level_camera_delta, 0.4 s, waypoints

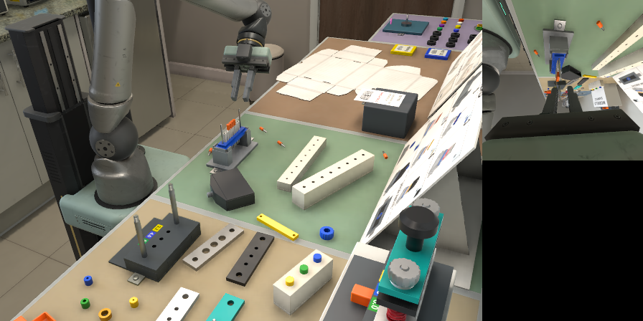R -29 483 1047, -21 63 -74, 96 0 -28, 18. Camera 623, -3 54 84, 100 6 0

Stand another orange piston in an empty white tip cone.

R526528546507447501500
